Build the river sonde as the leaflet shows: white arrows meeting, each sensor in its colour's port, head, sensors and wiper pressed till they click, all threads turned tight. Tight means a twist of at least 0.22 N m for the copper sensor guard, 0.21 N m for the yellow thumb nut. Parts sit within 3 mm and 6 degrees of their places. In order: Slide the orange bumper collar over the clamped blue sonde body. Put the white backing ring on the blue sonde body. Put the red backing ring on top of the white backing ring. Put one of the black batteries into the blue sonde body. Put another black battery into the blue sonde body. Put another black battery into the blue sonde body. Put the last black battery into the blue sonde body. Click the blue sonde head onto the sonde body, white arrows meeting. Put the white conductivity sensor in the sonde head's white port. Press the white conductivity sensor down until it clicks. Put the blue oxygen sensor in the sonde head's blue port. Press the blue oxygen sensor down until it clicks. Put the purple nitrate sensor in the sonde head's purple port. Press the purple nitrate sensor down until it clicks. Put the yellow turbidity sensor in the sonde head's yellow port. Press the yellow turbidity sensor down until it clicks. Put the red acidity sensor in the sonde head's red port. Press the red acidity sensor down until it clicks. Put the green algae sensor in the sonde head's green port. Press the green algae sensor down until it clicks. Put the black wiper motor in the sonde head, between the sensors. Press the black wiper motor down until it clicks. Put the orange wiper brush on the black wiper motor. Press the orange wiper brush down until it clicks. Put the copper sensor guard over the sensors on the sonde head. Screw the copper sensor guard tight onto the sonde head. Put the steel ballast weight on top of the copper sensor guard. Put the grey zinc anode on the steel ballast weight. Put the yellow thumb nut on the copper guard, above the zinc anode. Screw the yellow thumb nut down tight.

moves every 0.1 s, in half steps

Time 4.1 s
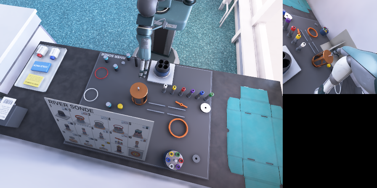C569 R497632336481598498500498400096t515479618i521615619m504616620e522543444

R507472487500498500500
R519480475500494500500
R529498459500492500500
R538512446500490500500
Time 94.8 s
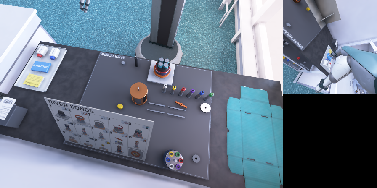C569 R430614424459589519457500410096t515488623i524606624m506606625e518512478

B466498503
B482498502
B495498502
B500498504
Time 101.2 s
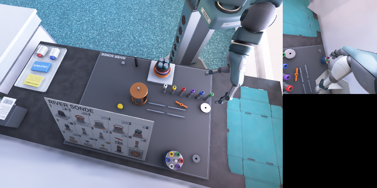C569 R565614297456589492519500402096t515488623i524606624m506606625e603512395

R501500502
hold
hold
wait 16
R497486495
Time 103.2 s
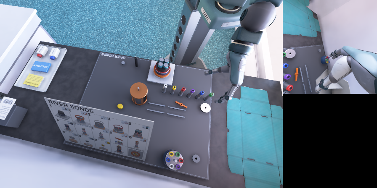C569 R565614298456589492519500402096t515488623i524606624m506606625e603512396

R493474486
R485484470
R477506453500502500500
R468524436
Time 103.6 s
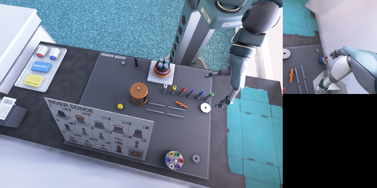C569 R562612291456589492518501402096t515488623i524606624m506606625e602514391

R463532425
R462536419498502501500
R460540415
R458544416
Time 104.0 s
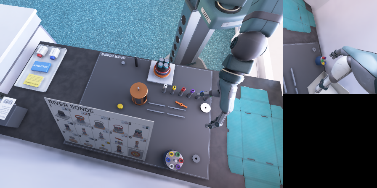C569 R553620274456589493517501401096t515488623i524606624m506606625e595523375

R458548416498502501500
R461550417
R462552419
R463552420
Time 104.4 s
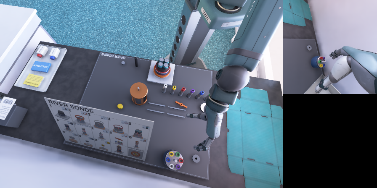C569 R544630256456589494516501401096t515488623i524606624m506606625e588538359

R463554420
R463556420498502501500
R464556422
R469552433
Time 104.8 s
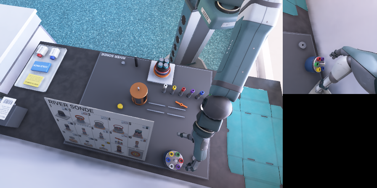C569 R536642239456590494515501401096t515488623i524606624m506606625e582561346

R474548444
R483542462
R491534478
R496518491
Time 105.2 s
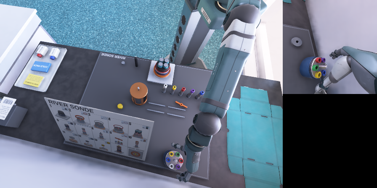C569 R532652230456589494515501401096t515488623i524606624m506606625e580581341

R498506496
hold
hold
hold
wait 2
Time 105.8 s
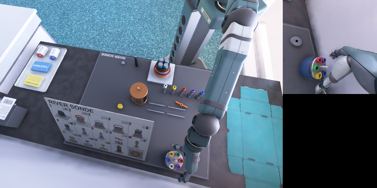C569 R531652230455589493515500401096t515488623i524606624m506606625e580582340

hold
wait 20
R504518500
R508538498
R508546498
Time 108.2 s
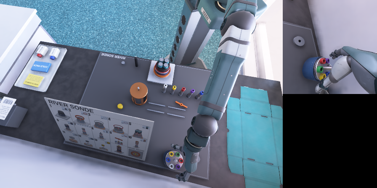C569 R532658229456589493515500401096t515488623i524606624m506606625e580585340

R504542498498500501500
R500534500
R500524500500500500500
R500512500
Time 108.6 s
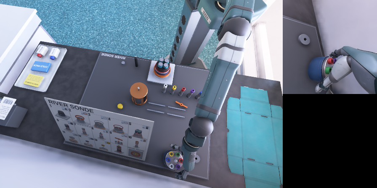C569 R533665229456589493515500401096t515488623i524606624m506606625e580590340

hold
R500500500
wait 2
Rt500504501i500497501m500497500
Rt500510501i500491501m500495500
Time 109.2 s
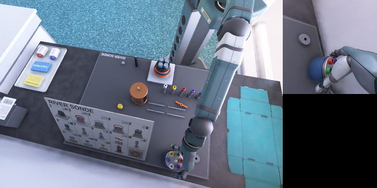C569 R533665229455589493515500401096t515488623i524606624m506606625e580591339

Rt500509501i500491501m500495500
Rt500507500i500493500m500494500
Rt500506500i500494500m500495500
Rt500506500i500494500m500495500
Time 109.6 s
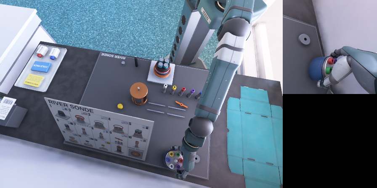C569 R533665229455589493515500401084t515498624i523595625m506599625e580591340

Rt500502500i500494500m500495500
Ri500499500m500495500
Rm500495500
Rm500495500
Rt500505501i500497501m500499501
Rt500509501i500495501m500498500
Rt500512501i500494501m500497500
Rm500496500
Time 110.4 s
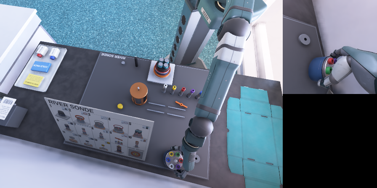C569 R533665229455589493515500401078t515500624i524592626m506593625e580591339

hold
Rt500510501
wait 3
R502498504502506495500
R502498508502514486500
R502498513501520479500
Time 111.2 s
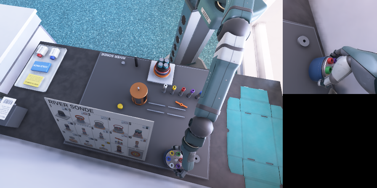C569 R533665230462592496508500400078t515500624i524592626m506594626e580591340

R503498514502526477500
R504498516501528475500
R504498516499528476500
R503498519497528477500t502509501i499494500m500495500
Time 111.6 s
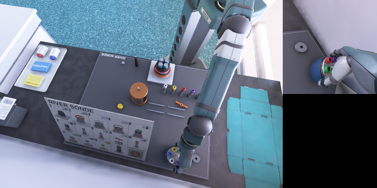C569 R535664234479598502488499401077t514501624i524592626m506594625e579588340

R503498519497530477500
R503496519496530478500
R503498519495530480500
R504498516495530480500
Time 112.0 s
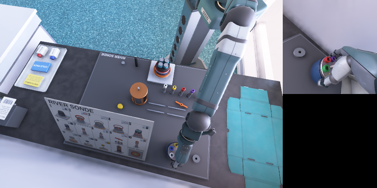C569 R536664238496600501465500406077t515501625i524592625m506594625e578581341

R502498513492530479500
R500498509490530480500
R498498505491528482500
R496498502489528483500
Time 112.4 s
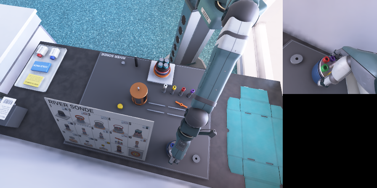C569 R536664239510599494445500416077t515501625i524592625m506594625e577577342

R496498502487530482500
R497498504487530482500
R497500504485528483500
R498500505483528484500
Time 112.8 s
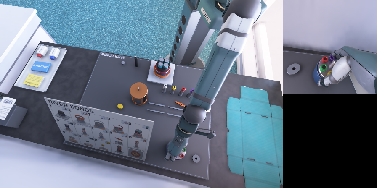C569 R536664239520596479428500430077t515501625i524592625m506594625e577574343

R498500505482528482500
R498500505481526485500
R498500505483520488500
R499500503489514492500
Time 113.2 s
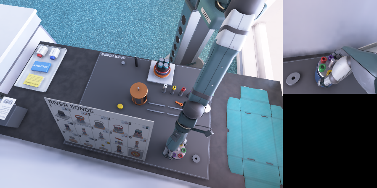C569 R535664240525590463417500444077t515501625i524592625m506594625e576570344

hold
hold
R503500501500500500500
hold
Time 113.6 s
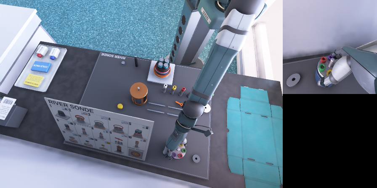C569 R536664240525589462417500445077t515501625i524592625m506594625e576570345

Rt502508500i499495500
Rt501504500i500498500m500498500
R500498500t500499500i500501500m500501500
Rt500497500i500503500m500503500
Rt500496500i500505500m500505500
Rt500489499i500511500m500512500
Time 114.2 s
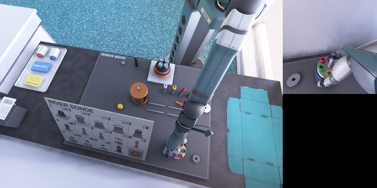C569 R536664239525589462417500445083t515498624i524595625m506597625e576570345

Rm500510500
Ri500507499
hold
hold
hold
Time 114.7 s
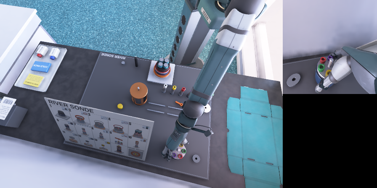C569 R536664240525589462417500445096t515488623i524605624m506606625e576570345

hold
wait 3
R500500500504494504500
R499500498511486508500
R501498497517482512500
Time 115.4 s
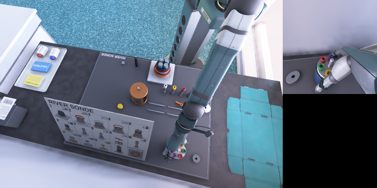C569 R536664240523592469420500439096t515488623i524605624m506606625e576571344

R501498497518476513500
R501498497517474516500
R501498497517472516500
R502498499515472517500
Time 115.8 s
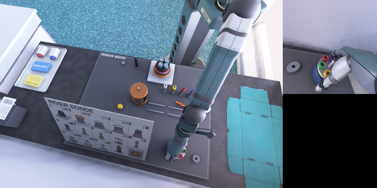C569 R535664240516598486434500425096t515488623i524605624m506606625e577574343

R502498499513472518500
R502498499512472516500
R502500499511472517500
R502500499509472518500
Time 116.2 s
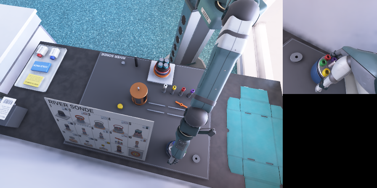C569 R535664240505600497452500412096t515488623i524605624m506606625e577576343

R504498500509472518500
R504500500509472518500
R504500500507470519500
R504502500506470521500
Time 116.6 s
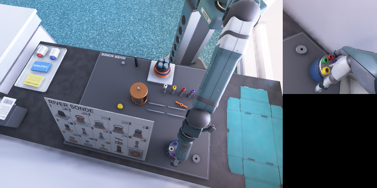C569 R536664240490599503473500404096t515488623i524605624m506606625e578577342

R504500500505472520500
R504500500504472521500
R504500500502472521500
R505502502503472523500
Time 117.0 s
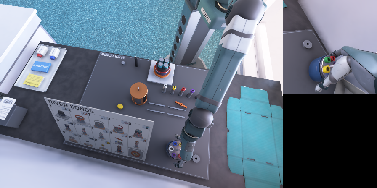C569 R536664240473596501494500400096t515488623i524605624m506606625e579575342

R504504504501472524500
R504502503500476522500
R504500503498480519500
R503502501499488512500
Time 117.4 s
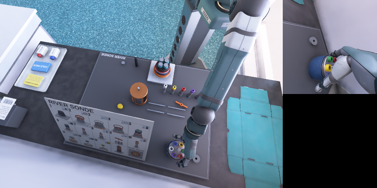C569 R536664241459591495511500401096t515488623i524605624m506606625e580572342

R500500500500494504500
R500500500
R500500500500500500500
Rt500504501i500498501m500498500
Rt500509501i500495501m500495500
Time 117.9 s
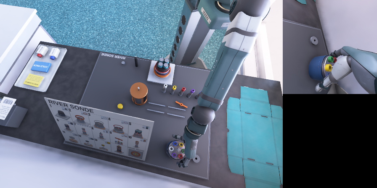C569 R536664240458590495513500401096t515490624i524604625m506605625e580571342

Rt500509501
Rt500507500i500495500m500495500
Rt500505500i500495500m500495500
Rt500506500m500495500
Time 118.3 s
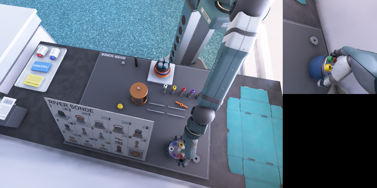C569 R536664240458590495513500401084t516499624i524597625m506599625e580571342

Rt500506500i500495500m500495500
Rt500506500i499500500m500495500
Rt500503500i500499500m500499500
Rt500506500i500497500m500498500
Rt500509501i500495501m500496500
hold
Rt500510501i500494501m500495500
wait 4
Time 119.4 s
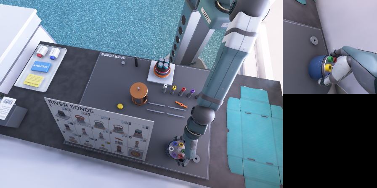C569 R536664241458590495513500401078t515503625i524596625m506596625e580571342

R500498500500506496500
R499498498500514487500
R497498499502520481500
R497498499500524478500
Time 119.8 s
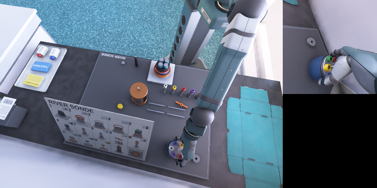C569 R536664241467595500501500400078t515503625i524596625m506596625e580573342

R496498497499528476500
R495496498497528477500
R495496498496528479500
R497498499496528479500t502510500i499495500
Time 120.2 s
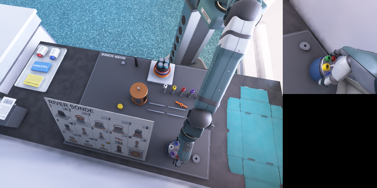C569 R536664240484599503480500402078t514503625i525596625m506596625e578576342

R497498499495528480500
R496496500493528481500
R496498502493528481500
R498498501493528481500
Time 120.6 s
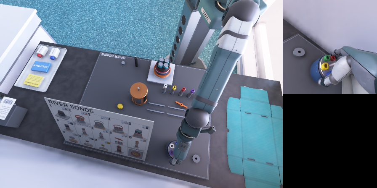C569 R535664240500600500459500409078t515503624i524596625m506596625e577577342

R498498501491528482500
R496498502491530482500
R496498502488530481500
R497500504488528484500
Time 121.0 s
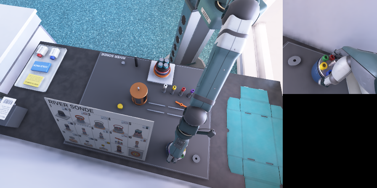C569 R535664240513599490440500420078t515503624i524596625m506596625e577576343

R497500504488526484500
R497500504485528483500
R497500504483528484500
R498498505483526484500
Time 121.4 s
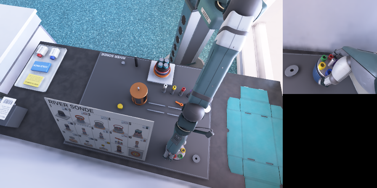C569 R535664240521595476425500434078t515503624i524596625m506596625e576572344

R500500504484524486500
R500500504485520487500
R501500502489512492500
R501500502t503509500i498494501
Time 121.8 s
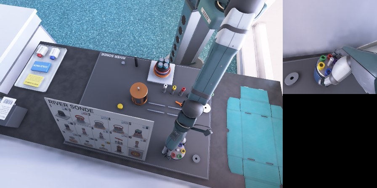C569 R535664240524590464417500444078t515503624i524596625m506596625e576570345

hold
hold
Rt501508500
Rt500504500i500497500m500498500
Rt500499500i500501500m500501500
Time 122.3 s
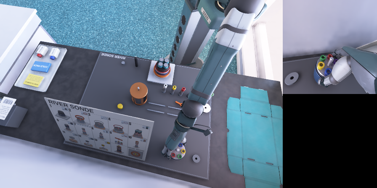C569 R535664240524590464417500444079t516503624i524596625m506596625e576570345

Rt500498500i500503500m500503500
Rt500496500i500505500m500505500
Rt500485498i500506500m500509500
Rt499486499
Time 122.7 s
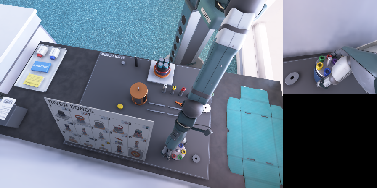C569 R535664241524590464417500444095t516494624i524603625m506604625e576570345

Rt499490499i500504499m501505500
hold
hold
Ri500501500
hold
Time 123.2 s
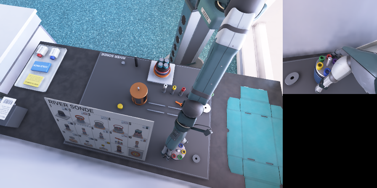C569 R535664241524590464417500444096t515487623i524606624m507606625e576570345

hold
R499500498504496503500
R500498496511488508500
R503498496515480513500
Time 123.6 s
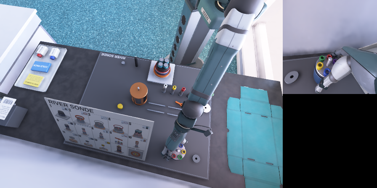C569 R535664240523592468420500440096t515487623i524606624m507606625e576571345

R503498496519476515500
R502498495517474516500
R502498495517472516500
R500500496515472517500
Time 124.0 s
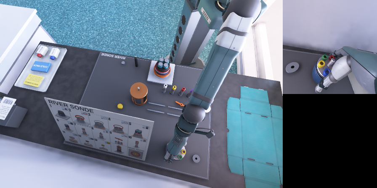C569 R535664240517597485433500425096t515487623i524606624m507606625e576574343

R500498496513472518500
R503500496511472517500
R504500498511472517500
R504498498511472517500
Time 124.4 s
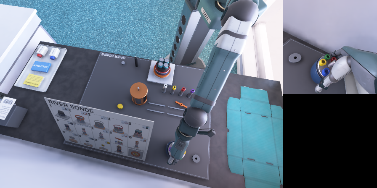C569 R535664240505600497451500413096t515487623i524606624m507606625e577577342

R504500498509472518500
R504500498507470519500
R504502500508470521500
R504500500505472520500
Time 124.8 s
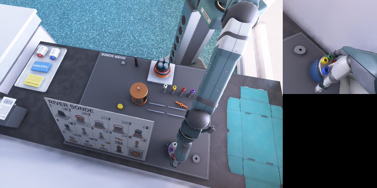C569 R535664240491600503472500404096t515487623i524606624m507606625e578578342

R504500500504472521500
R504502500504472522500
R505502502503472523500
R505502502501472524500
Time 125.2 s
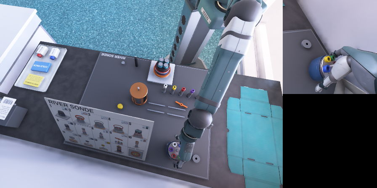C569 R535664240474596502493500400096t515487623i524606624m507606625e579576342

R504500503501472524500
R504502503500476522500
R504502503498480519500
R504502503499488512500
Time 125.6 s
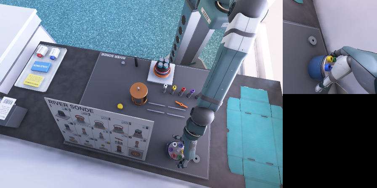C569 R535664240458591495512500401096t515487623i524606624m507606625e580572342

hold
hold
R500498500500500500500t500502501i500498501m500497500
Rt500505501i500495501m500494500
